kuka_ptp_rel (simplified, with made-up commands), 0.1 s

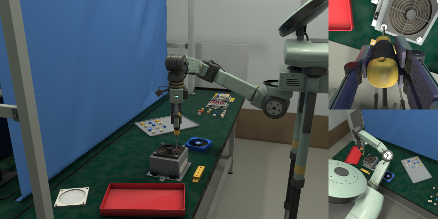R joints 9 112 -76 90 -68 103 68, 617 325 265, 0 0 -100, 31 -95 0, 30. Torso joints 605. Base. Camera 257 1463 712, 32 -89 -31, -94 -33 -2

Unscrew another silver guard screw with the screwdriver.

PTP_REL {A1 -0.28, A2 -1.06, A3 1.07, A4 0.11, A5 -1.04, A6 1.03, A7 -12.32}
GRIP(21.3)
